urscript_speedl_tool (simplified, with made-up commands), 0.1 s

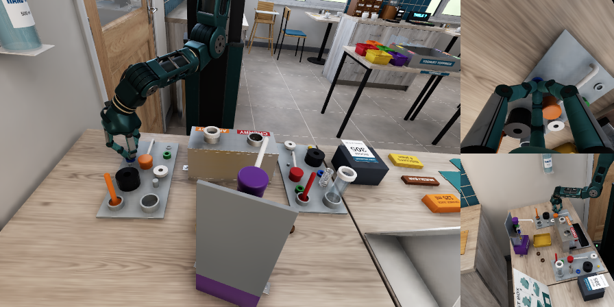R -264 472 552, 0 100 0, 98 0 17, 1, tips 0 -9 151, 7 4 151, -8 5 151. Base. Camera 505, 6 62 78, 100 -10 0

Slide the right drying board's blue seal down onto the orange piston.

speedl(in_tool([0.013, -0.003, 0.002, 0.00, 0.00, 0.00]), a=5)
rq_move(245)
set_thumb([0.000, 0.000, 0.000])
set_index([0.000, 0.000, 0.000])
set_middle([0.000, 0.000, 0.000])
set_base([0.000, 0.000, 0.00])
